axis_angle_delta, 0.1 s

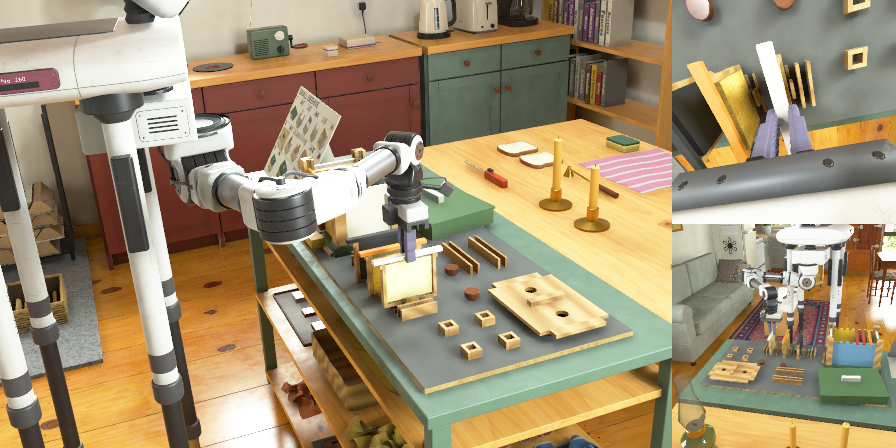R 623 -92 133, 1 0 -100, 14 -99 0, 13. Base. Camera 236 -1453 807, 16 91 -39, 98 -21 -7

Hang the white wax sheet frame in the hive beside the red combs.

position: 0.0 0.1 3.9; rotation: 0.06 0.91 -0.42 0.1; gripper: 0.6
base: 0.0 0.0 0.0
